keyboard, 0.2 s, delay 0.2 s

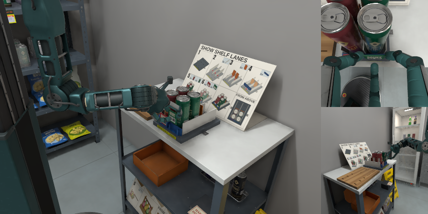R 43 493 831, 48 78 40, 25 31 -92, 37, tips 0 -35 152, 30 17 152, -9 5 153. Base. Camera 600, 1 48 88, 100 -2 0

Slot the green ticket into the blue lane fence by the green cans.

> x15
